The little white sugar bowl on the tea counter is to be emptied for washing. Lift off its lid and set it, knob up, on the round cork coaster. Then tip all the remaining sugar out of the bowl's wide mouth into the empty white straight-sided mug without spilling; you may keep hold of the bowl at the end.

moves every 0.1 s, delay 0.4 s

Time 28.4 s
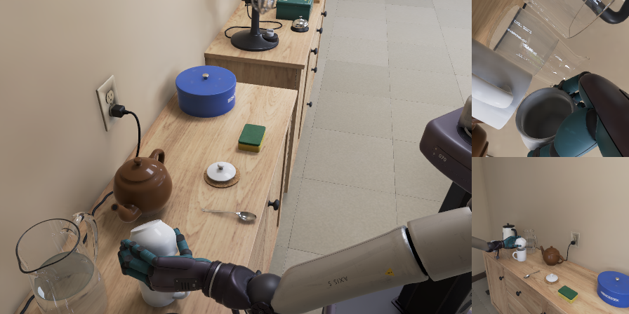C540 R466650366449503586414496450082t515499625i521598627m505594626r488593622l473593608e588595331

R497494508483508492500
R496494509480509491500
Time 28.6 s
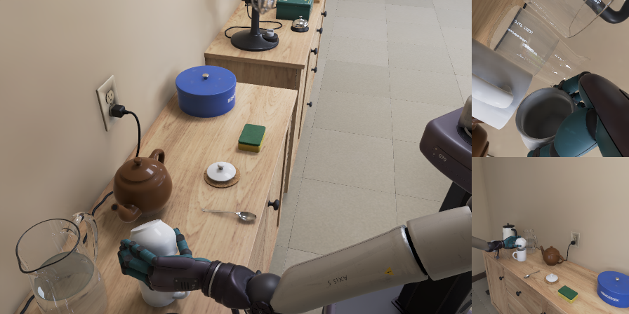C540 R465650366451506587413496451082t515499625i521598627m505594626r488593622l473593608e587593331

R496493510478510491500
R496493510478510492500
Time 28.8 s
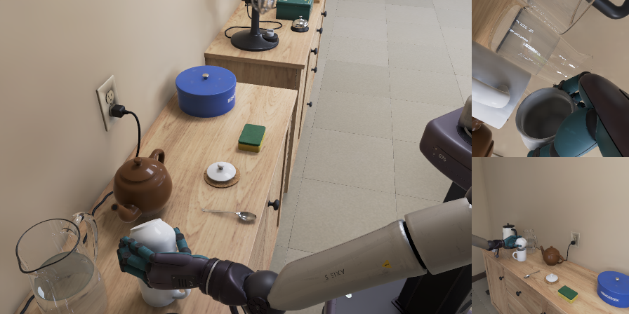C540 R465650367454512588411496454082t515499625i521598627m504594626r488593622l473593608e585589332

R497492510477511493500
R498492510477511493500
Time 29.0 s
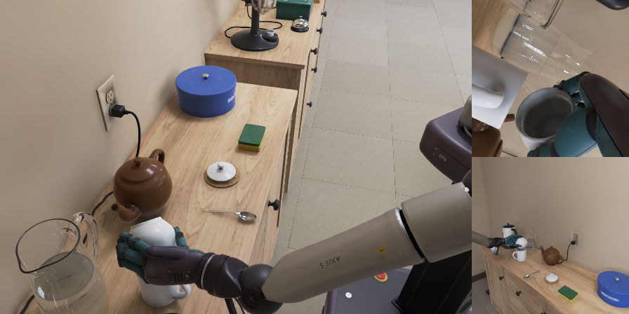C540 R465650368458523588409496458082t516499625i521598627m504594626r488593622l473593608e583583335

R498492511477511494500
R499492511477510494500
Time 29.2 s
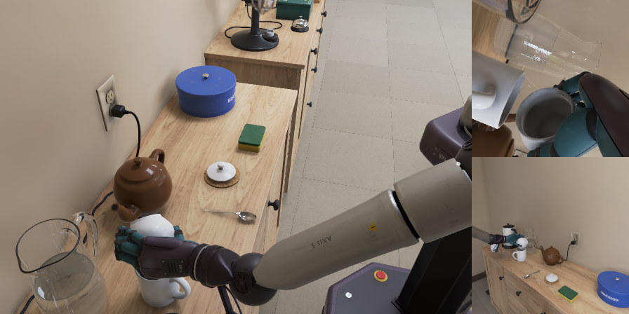C540 R464649370465535587407496464082t516499625i521598627m504594626r488593622l473593608e579576338

R499492512476510495500
R500492512476510495500
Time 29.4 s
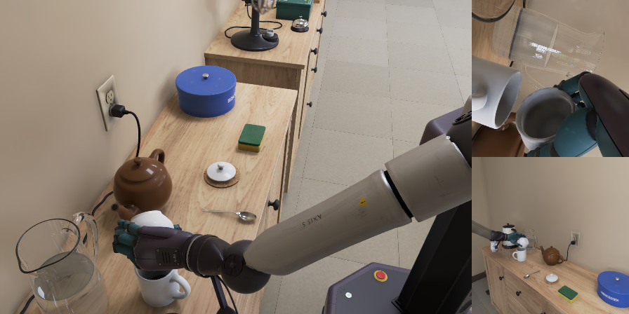C540 R464649371471546584405495470082t516499625i521598627m504594626r488593622l473593608e576570342

R501493512476511496500
R501494512476511497500
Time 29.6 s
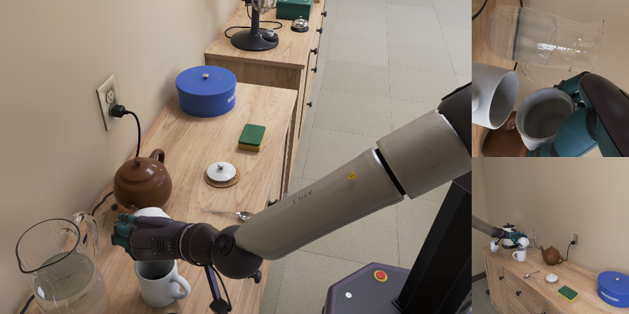C540 R464648372478557579403495476082t516499625i521598627m504594626r488593622l473593608e574565347

R502494512476511498500
R502494513476510498500
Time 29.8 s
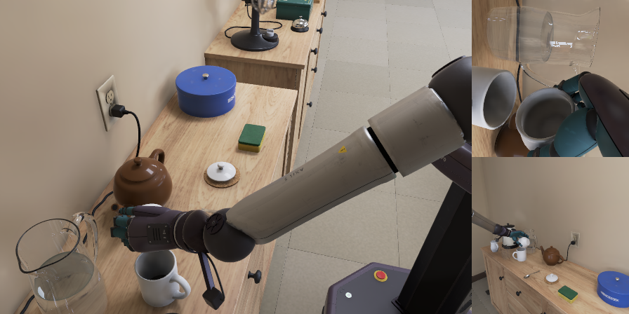C540 R464648374483567572402495482082t516499625i521598627m504594626r488593622l473593608e571560352

R503494513476510499500
R504494514476510500500
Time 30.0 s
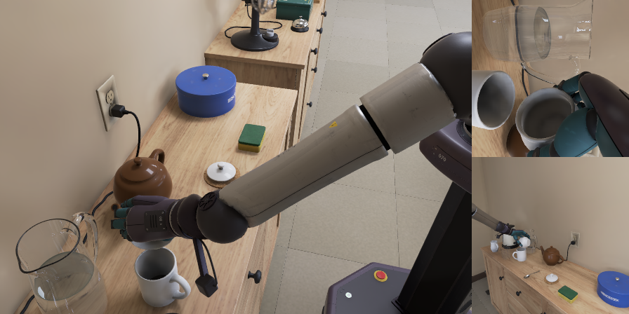C540 R464647375489576564401495488082t516499625i520598627m504594626r488593622l473593608e569556357

R505494514476511501500
R506494514476511501500
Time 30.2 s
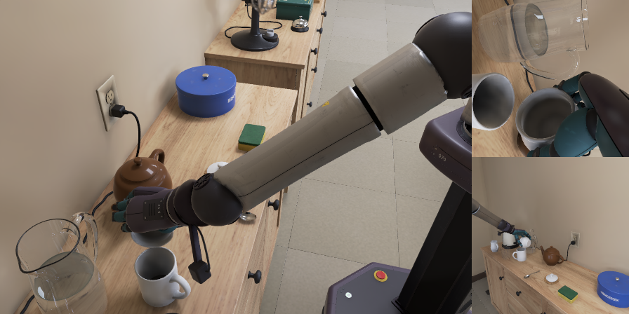C540 R465647376493584554400495495082t516499625i520598627m504594626r488593622l473593608e568552362

R507493514476511501500
R507493514476510502500
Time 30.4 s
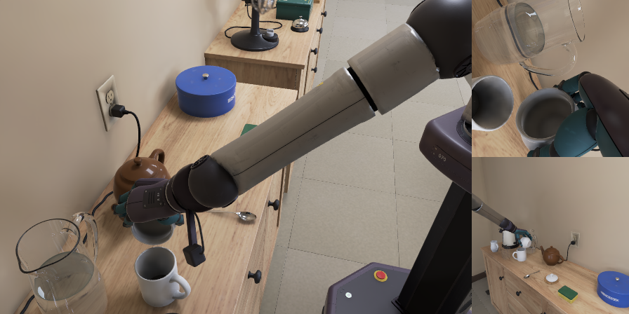C540 R465647378496590543400495500082t516499625i520598627m504594626r488593622l473593608e567548367

R508492515476510503500
R509493515476510504500
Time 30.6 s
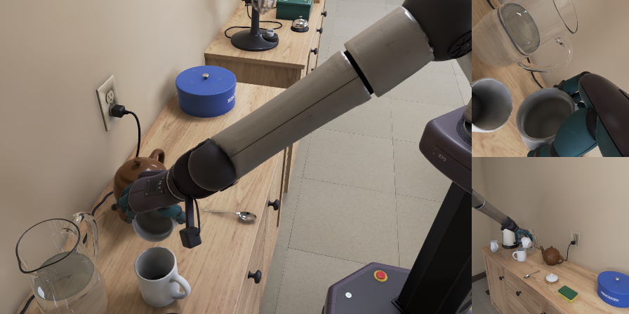C540 R466646380498595532400495507082t516499625i520598627m504594626r488593622l473593608e566545372

R510493514477511504500
R510494514477511505500
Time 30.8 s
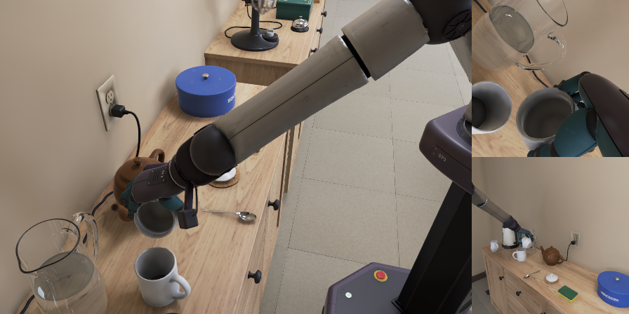C540 R467646381499598519401496513082t515499625i520598626m504594626r488593622l473593608e566542377

R511494513477511506500
R511495512477511506500t500531499i501492502
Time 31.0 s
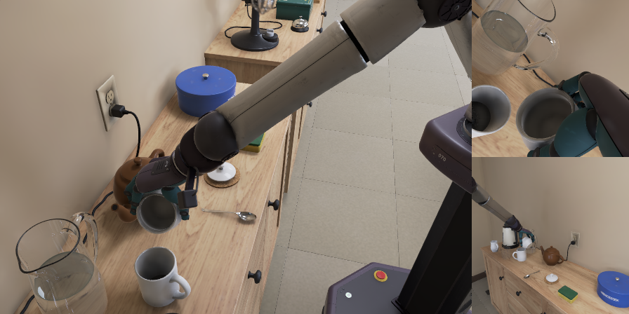C540 R468645383497600507402496519082t515499625i520598626m503594626r488593622l473593608e566539382

R512496510477510507500
R512497509478510507500
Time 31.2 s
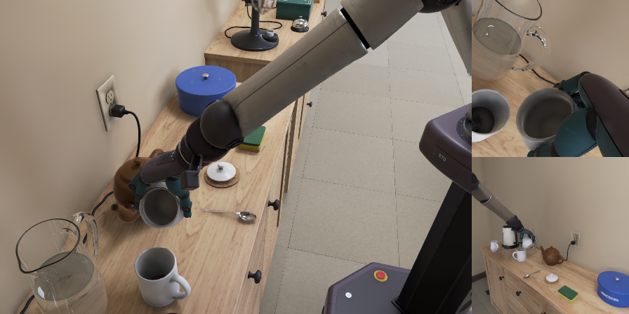C540 R470644384495600495403497525082t515499625i520598626m503594626r488593622l473593608e567536387

R512498508479510507500
R511498506481509507500
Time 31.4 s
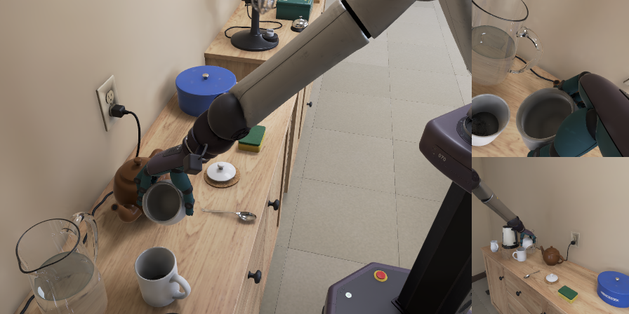C540 R471643386491598483405497531082t515499625i521598627m503594626r488593622l473593608e568534392

R509499504485507506500
R507499503489505505500
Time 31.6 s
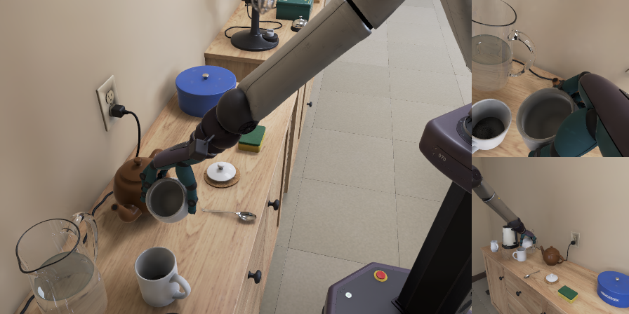C540 R472643387486595472407497537082t514499625i521598627m504594626r488593622l473593608e568532396

R505499502
Rt503530499i499492502m501489500
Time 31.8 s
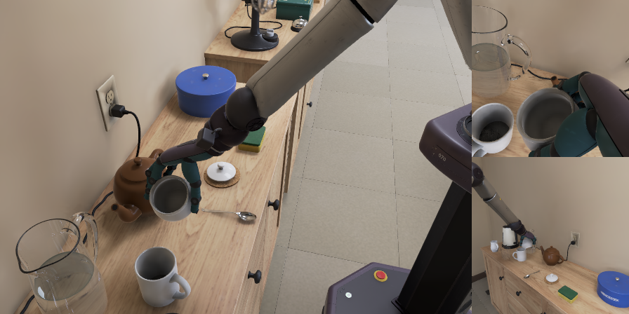C540 R474643387481591463409498542082t514499625i521598627m504594626r488593622l473593608e569531400

hold
hold
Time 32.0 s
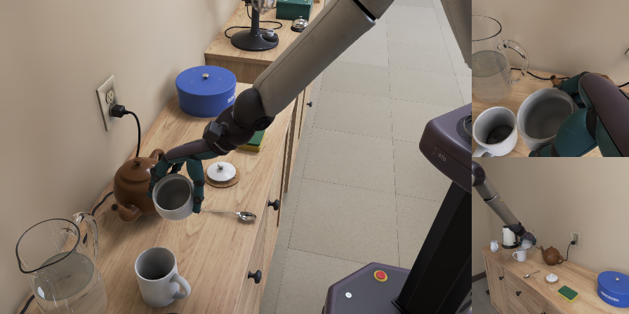C540 R475642388477587457411499545082t514499625i521598627m504594626r488593622l473593608e569531402

hold
hold
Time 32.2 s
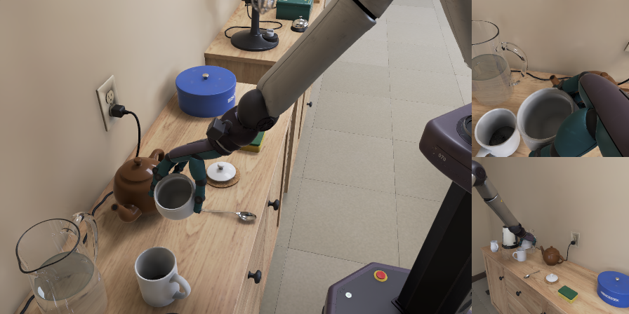C540 R475643388476586455411499546082t514499625i521598627m504594626r488593622l473593608e569531403

hold
R501499499
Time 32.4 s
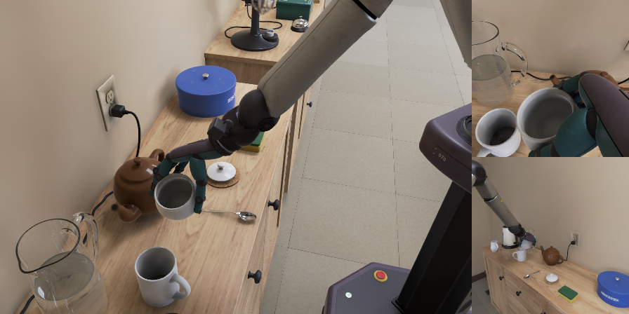C540 R475642388476586455411499546082t514500625i521598626m504595626r488593622l473593608e569531403

hold
Rt504530499m500488499
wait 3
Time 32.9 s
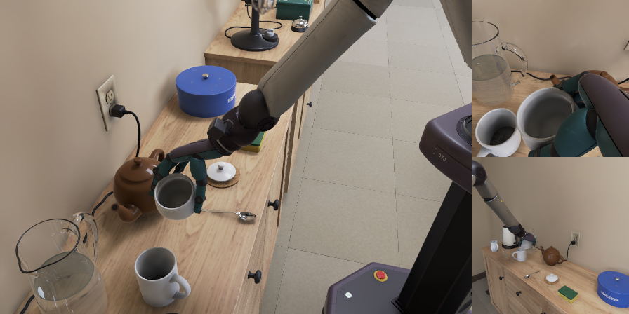C540 R475643388476586455411499546082t514500625i521598626m504595626r488593622l473593608e569531403

hold
hold
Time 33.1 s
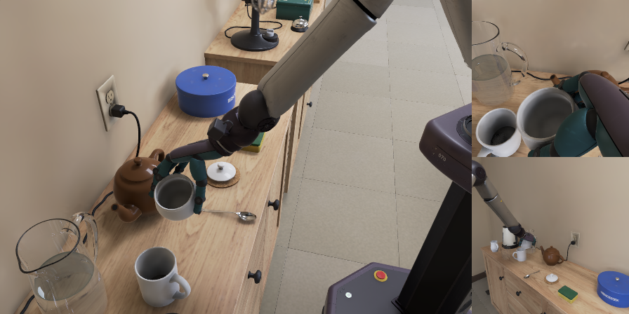C540 R475643387476586455411499546082t516499625i521598626m504594626r488593622l473593608e569531403

Rt501530499m500489500
hold
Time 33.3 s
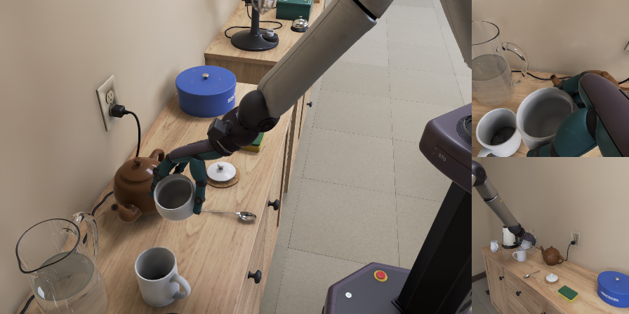C540 R475643387476586455411499546082t516499625i521598626m504594626r488593622l473593608e569531403

hold
hold
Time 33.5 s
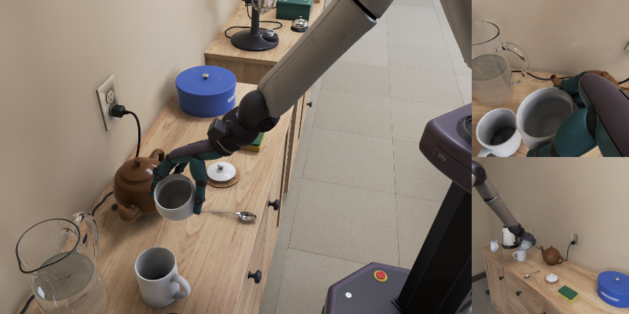C540 R475643387476586455411499546082t516499625i521598626m504594626r488593622l473593608e569531403

hold
hold
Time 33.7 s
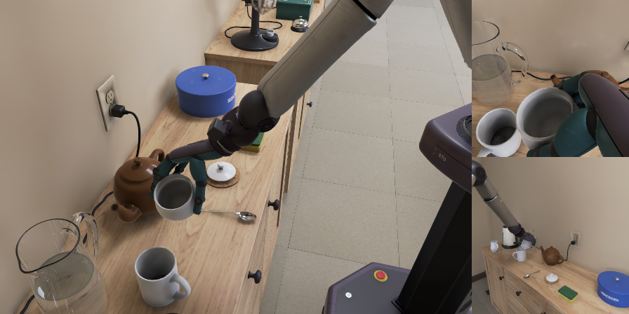C540 R475643387476586455411499546082t516500625i521598626m504594626r488593622l473593608e569531403

hold
hold
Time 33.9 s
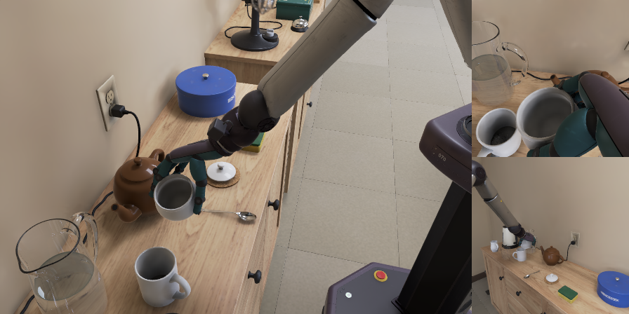C540 R475643387476586455411499546082t516500625i521599626m504594626r488593622l473593608e569531403

Rt500530499
hold
hold
hold
hold
hold
hold
hold
hold
hold
hold
hold
hold
hold
hold
hold
hold
hold
hold
Rt503530499
hold
hold
hold
hold
hold
hold
hold
hold
hold
hold
hold
hold
hold
hold
hold
hold
hold
hold
hold
hold
Rt501530499
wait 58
Ri500493501m500488500
hold
hold
hold
Rt502527499m500485500
hold
hold
hold
hold
Rt500527499
hold
hold
hold
hold
hold
hold
hold
hold
hold
hold
Rt499527499i500493502m501485500
hold
hold
hold
hold
hold
Rt502529499m500487499
hold
hold
hold
Rt503529499i499491502
done
